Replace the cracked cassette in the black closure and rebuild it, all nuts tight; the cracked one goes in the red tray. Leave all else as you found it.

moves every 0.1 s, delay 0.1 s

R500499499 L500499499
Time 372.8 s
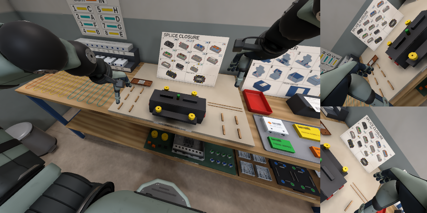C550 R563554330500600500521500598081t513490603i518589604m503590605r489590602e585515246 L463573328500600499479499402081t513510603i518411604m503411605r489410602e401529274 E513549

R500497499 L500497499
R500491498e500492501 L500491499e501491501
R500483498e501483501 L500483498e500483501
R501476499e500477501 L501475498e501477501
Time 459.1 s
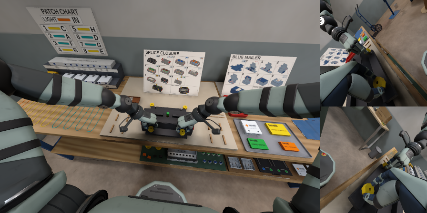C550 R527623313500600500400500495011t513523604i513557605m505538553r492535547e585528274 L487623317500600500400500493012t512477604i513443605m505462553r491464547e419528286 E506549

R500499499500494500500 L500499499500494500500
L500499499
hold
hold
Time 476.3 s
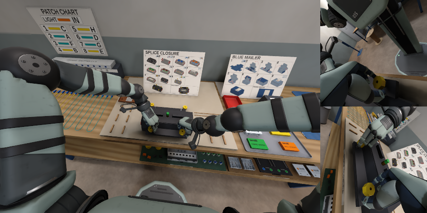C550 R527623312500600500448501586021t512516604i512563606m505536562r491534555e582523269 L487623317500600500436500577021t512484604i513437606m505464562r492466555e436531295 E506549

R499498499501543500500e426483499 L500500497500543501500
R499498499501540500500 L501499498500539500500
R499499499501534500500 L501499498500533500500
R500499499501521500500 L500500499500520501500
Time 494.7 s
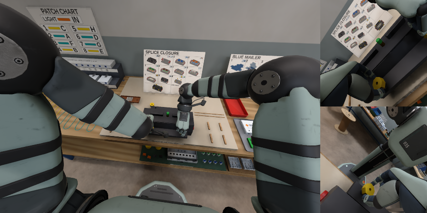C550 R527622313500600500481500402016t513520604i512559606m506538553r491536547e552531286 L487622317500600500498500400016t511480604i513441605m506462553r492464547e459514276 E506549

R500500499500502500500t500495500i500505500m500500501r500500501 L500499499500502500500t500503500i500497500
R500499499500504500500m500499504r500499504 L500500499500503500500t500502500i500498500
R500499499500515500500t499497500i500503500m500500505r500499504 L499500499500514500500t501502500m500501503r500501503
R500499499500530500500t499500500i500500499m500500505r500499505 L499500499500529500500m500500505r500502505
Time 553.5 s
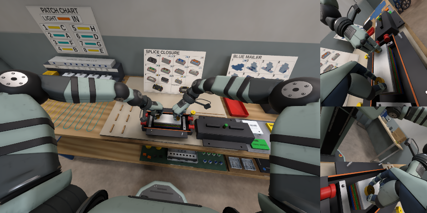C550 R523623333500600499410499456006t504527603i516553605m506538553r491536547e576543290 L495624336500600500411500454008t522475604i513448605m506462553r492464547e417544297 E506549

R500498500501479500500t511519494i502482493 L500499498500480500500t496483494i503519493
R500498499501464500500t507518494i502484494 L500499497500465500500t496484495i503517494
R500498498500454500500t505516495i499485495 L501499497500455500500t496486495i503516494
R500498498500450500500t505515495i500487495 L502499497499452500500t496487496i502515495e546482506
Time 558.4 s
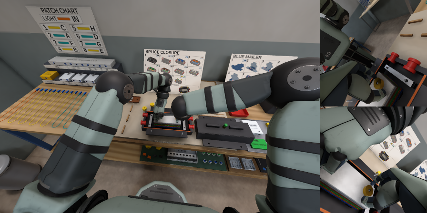C550 R523623334500600500526500596020t512517605i513562605m505536562r492534555e560532286 L495624336500600500526500596020t513483605i513438606m506463562r492466555e470547302 E506549

Rt500504500i500497500 Lt500497500i500504500
Rt500506500i500495500 Lt500495500i500506500
R499500498500499500500 Lt500495500i500506500
Rt500505500i500495500 L499499498500499500500t500495500i500507500
Rt500505500i500495500 Lt500495500i501507500
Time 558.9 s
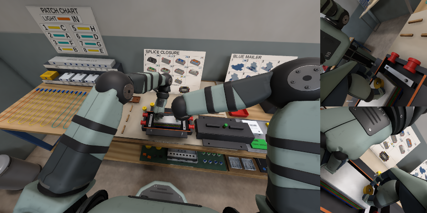C550 R523623334500600500526500597013t513522605i513557605m505536562r492534555e560532286 L495624336500600500526500597013t513479605i513444606m506463562r492466555e470547302 E506549

R500499499500499500500t500500499i500495500 L499500499500499500500t500500499i501507500
R500499499500497500500t500503499i500497499 L499500499500498500500t500495498i501505498m500500499
R500499499500493500500t501508498i501492498m500500499r500500499 L499500499500493500500t501489497i501510496m500500497r500500498
R499500499500479501500t501513497i502488496m501500497r500500497 L499499499500479500500t502485496i502513495
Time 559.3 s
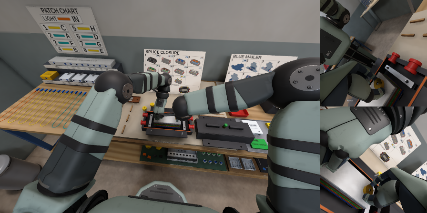C550 R523623334500600500523500597011t513523604i513556606m505536562r492534555e561532286 L495624336500600500523500597011t512479604i513447606m506463562r492466555e470547302 E506549

R499500499500464501500t501514496i502487496 L499499499500464500500m500500497r500500497
R500500498500454500500i502487496m500500497 L499499500500453500500m500500497
R500500498500449500500m500500497r500500498e558521490 L499498500500448500500r500500498
R499500499499447500500r500500498 L498498500500447499500t503487497m500500497r500500498
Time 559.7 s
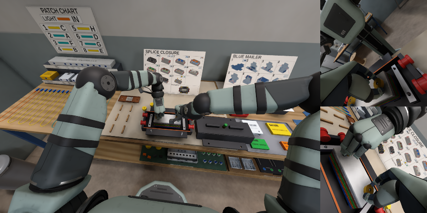C550 R523623333500600500470500596009t513525604i513555605m505536558r492534552e576534283 L495624336500600500470500595010t512477604i513447605m506463558r492466552e458545304 E506549

R499500499499446500500m500500497r500500498 L498498500500447499500
R499500499500446501500 L498498499500446500500m500500497r500500498
R499500499500446501500m500500497r500500498 L498498499500446500500
R500500499501447500500 L498498499500447500500m500500498r500500498
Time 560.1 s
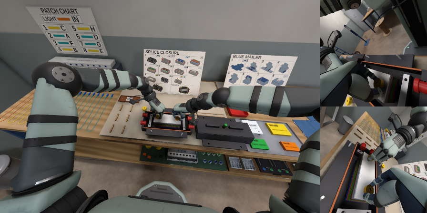C550 R523623334500600499412500548009t513524604i513555605m505536555r492534550e591541281 L495624336500600500412500548010t511477604i513447606m506463555r492466550e437542302 E506549

R499499499501447500500 L498498499500447499500
R499499499500447500500m500501499r500501498 L498498499501446499500
R499499499499447500500 L498498499500446500500t504488497m500499499r500499499
R500499499500447500500 L499498498500447500500
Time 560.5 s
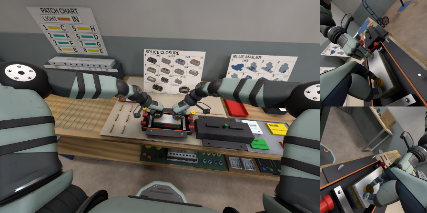C550 R523623334500600500403500474009t514524604i513555605m506537553r492535548e583543287 L495624336500600500403500474009t512476604i513446606m506463553r492466548e423539296 E506549

R500499499500447500500 L499498498500447500500
R500499499500448500500t499512497m500501500r500501499 L500498497501448500500
R500499499500449500500 L501498497501450500500t502489497r499499499
R500499499500455499500 L501498497501455500500
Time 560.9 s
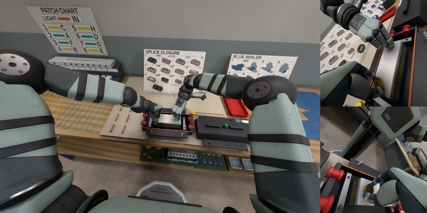C550 R523623334499600500448499415009t514525604i513555605m506538553r492536547e562545294 L495624336500600499447499415010t513476604i513445606m506462553r492465548e430532294 E506549

R500499499500463499500 L501498498501462500500
R500499499500477500500 L501498498500477500500
L502498498500491500500
hold
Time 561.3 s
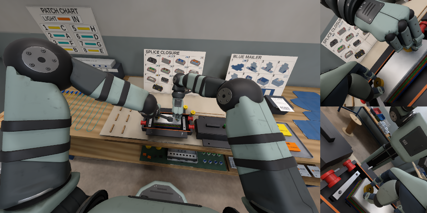C550 R523623334499600499490499400009t513525604i513556606m505538553r492536546e547548296 L494624336500600500489500401010t513476604i513446606m506462553r491464547e447527293 E506549

hold
R500499498501501499500t499509498i501488497 Lt502491498i501512497
Rt500503499i501495499 Lt501497499i501505499
Rt500500499i500501500 Lt501500500i501500500
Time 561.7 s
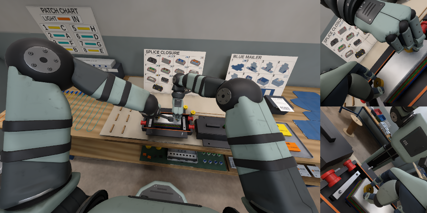C550 R523623334500600500490500400010t513525605i513556606m506538553r492536546e547548295 L495624336500600500490500401010t512476604i512445606m506462553r491464547e448527292 E506549

Rt500499500 L500498499500501500500t500501500i500499500
R500499499500501500500i500501500
R500499499500502500500t500499500i500501500 L500499499500501500500t500501500i500499500
R500499498500503500500t500498500i500502500 L500499499500502500500t500502500i500498500
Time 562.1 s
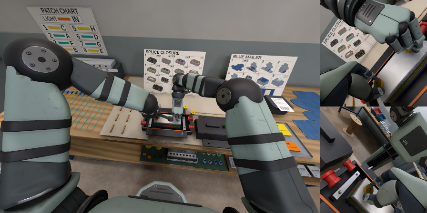C550 R523623334500600500489500401013t513523604i513558606m506538553r492536546e547548296 L495623336500600500489500401013t512478604i513443606m506462553r491464547e448527293 E506549

R500499498500507500500t500494500i500505500m500499502r500499502 L500499499500507500500t500506500i500493499m500501502r500501502
R500500499500522500500i500504500m500500505r500498505 L499500499500521501500t500505500i500495499m500501506r500501504
R500500499501538500500i500502500m500500505r500498505 L499500499500537501500t500503500m500502506r500500505
R501500498500548500500m500500505r500499505 L499500500500547500500m499501506r501501505e444519505
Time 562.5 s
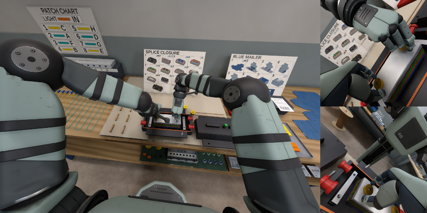C550 R523623334500600500468500405019t513518604i513562606m506538556r492534550e550547296 L495624336500600499468499405019t512483604i513438605m506463557r491465550e443527293 E506549

R501499498500552500500i500499500m500499504r500500504 L499499499501551500500m499500504r501501504
R500499499500554500500m500499504r500500503e557499487 L499499499501552500500i500501500r500501503
R501499499501555500500r500500502 L501499499500554500500m500499502
R502500498501555500500 L501500499500555500500r500500501
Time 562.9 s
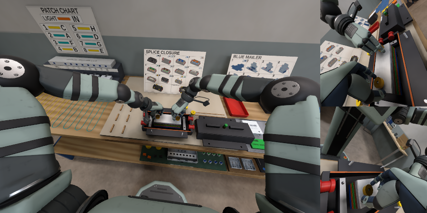C550 R523623334501600499411500454019t513517604i513562606m506537561r492534554e572544292 L495623336500600500413500451020t512483604i513438605m505464561r492466554e425534294 E506549

R501499499501555500500r500500501 L501500499500555500500
R500499499500556500500 L501500499500555500500
R499499499500556500500 L500500498500555500500
R499499499501556500500 L500500498500554500500
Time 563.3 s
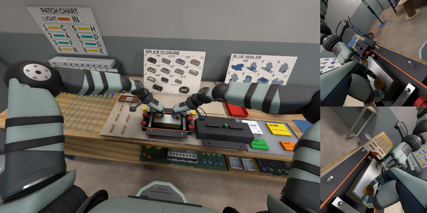C550 R523623333500600499409501541019t513517604i513562606m506537562r492534555e591543282 L495624336500600500407500537020t512483604i513439605m505463562r492466555e432540300 E506549

R500499500501556500500e492490499 L500500498500554500500
R500498500501555500500 L500500497500554500500
R500499500501553499500e461484513 L500500497500552501500
R499499499501548499500 L499499498500546501500
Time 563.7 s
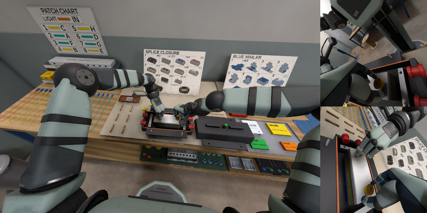C550 R523623333500600499465501594019t513517604i513562606m506537562r492534556e583537283 L495624336500600500459500591020t512483604i513439605m505463562r492466555e452544304 E506549

R498499499501541500500e453491514 L499499498500539500500
R498498500501526500500 L499500498500525500500
hold
hold
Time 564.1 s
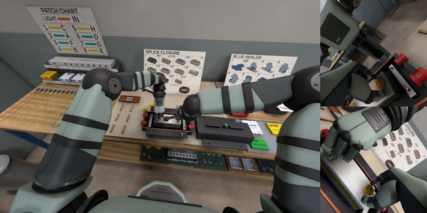C550 R523623334500600500503500600019t513517604i513562606m506537562r492534556e571534286 L495624336500600500496500600020t512483604i513439605m505463562r492466555e462546304 E506549

hold
R500500499t500501500i500497500 Lt501499500
Rt500505500i500494500 Lt501495500i500504500
R500500499i500493500 Lt500495500
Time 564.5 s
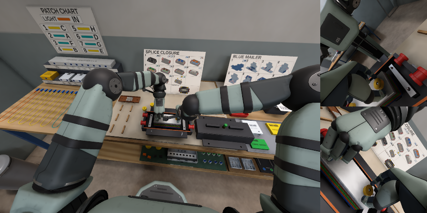C550 R523623334500600500504500600018t513518604i513560606m506537562r492534556e570534286 L495624336500600500496500600019t513483604i513439605m505463562r492466555e462546304 E506549

R500500499t500505500i500493500 Lt500495500i500504500
Rt499504500i500493500 L500499500500499500500t500496500i500504500
R500500499500499500500t500501500i500496499 Lt500501500i500504500
R500500499500497500500t500505498i501492497m500500499r500500499 L499499499500497500500i500504500
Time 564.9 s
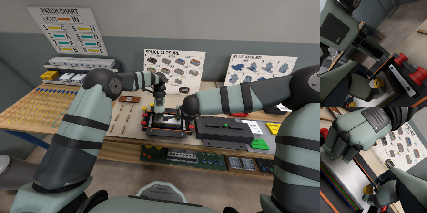C550 R523623334500600500503500600011t513522605i512555606m506537562r492534556e571534286 L495624336500600500495500600012t513478605i513443605m505463562r492466555e462547304 E506549

R500500498500493500500t501511497i502488496m500500497r500500497 L499499498500493500500t500497499i500503499
R500500498500478500500t501513496i503486495 L499499499500478500500t501491498i501507498m500500498r500500499
R500500498499462500500m500500497 L500499500500463500500t501488497i502510497m500500497r500500497
R500500498499452500500m500500497r500500498 L500499499500453500500i501510497
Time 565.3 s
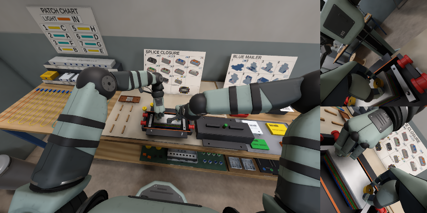C550 R523623334500600500481500598010t513523604i513554606m506537559r492534553e576535285 L495624336500600500474500596010t512477604i513445605m505463561r492466555e458546304 E506549

R500500498500448500500t500511497r500500498e542524490 L499498499500450500500t501489497i501512496m500500497
R500500499500445501500m500500497r500500498 L498498499500448500500r500500498e448494494
R500500499500444501500 L499498500500446499500m500500497r500500498
R500500499500443501500m500500498r500500498 L498498500501446499500t502489497r500500498
